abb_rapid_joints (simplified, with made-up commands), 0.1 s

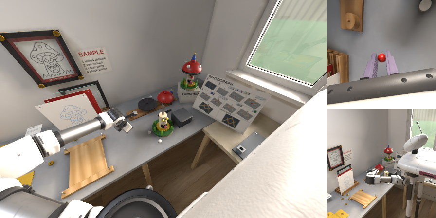R joints -53 102 105 121 109 54 -5, 742 -69 847, 40 -17 -90, -88 -36 -33, 19. Torso joints 618. Base. Head -31 43. Camera 241 -43 1415, 63 -38 -68, -52 -85 0
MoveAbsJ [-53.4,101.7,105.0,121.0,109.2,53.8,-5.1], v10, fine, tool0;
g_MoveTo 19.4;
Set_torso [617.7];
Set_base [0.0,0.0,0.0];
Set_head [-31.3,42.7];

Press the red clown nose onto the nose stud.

MoveAbsJ [-49.8,105.2,105.2,124.9,112.7,57.5,-5.5], v200, fine, tool0;
g_MoveTo 0.2;
Set_base [0.1,0.0,0.0];
